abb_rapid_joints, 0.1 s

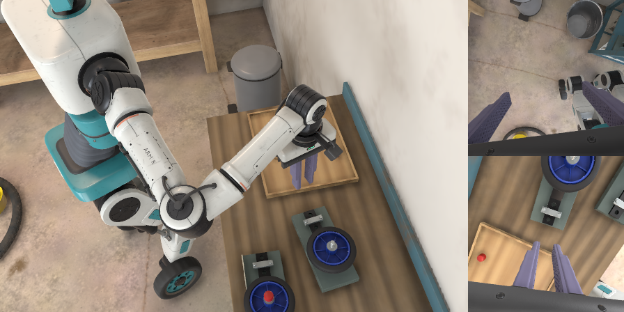R joints -36 77 50 107 -98 105 -75, 316 -535 130, 0 -1 -100, -99 15 0, 23. L joints -7 120 25 126 -57 85 -137, 319 315 253, 0 0 -100, 0 -100 0, 128. Torso joints 324. Base. Camera -67 -951 994, 27 53 -80, 81 -57 -10
T_ROB_R: MoveAbsJ [-36.5,76.6,49.6,106.6,-97.5,105.0,-75.0], vmax, fine, tool0;
T_ROB_R: g_MoveTo 23.0;
T_ROB_L: MoveAbsJ [-6.8,119.8,24.6,125.8,-56.7,85.1,-137.3], vmax, fine, tool0;
T_ROB_L: g_MoveTo 128.0;
Set_torso [323.9];
Set_base [0.0,0.0,0.0];

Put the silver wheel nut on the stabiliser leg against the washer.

T_ROB_R: MoveAbsJ [-36.2,81.3,43.7,112.2,-93.9,99.2,-69.5], vmax, fine, tool0;
T_ROB_L: MoveAbsJ [-6.8,119.8,24.5,125.8,-56.7,85.1,-137.4], vmax, fine, tool0;
Set_base [-0.1,0.0,0.0];
